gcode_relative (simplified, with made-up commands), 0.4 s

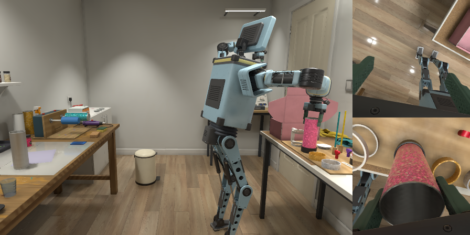R 305 -394 187, -12 -3 -99, 25 -97 0, 74. L 388 335 536, 0 -1 -100, 0 -100 1, 110. Base. Camera -811 -1513 472, 24 95 -18, 97 -24 0

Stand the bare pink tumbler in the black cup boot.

T1 G91 G1 X-0.4 Y0.3 Z7.1 A0.3 B0.3 C0.1 S88.2
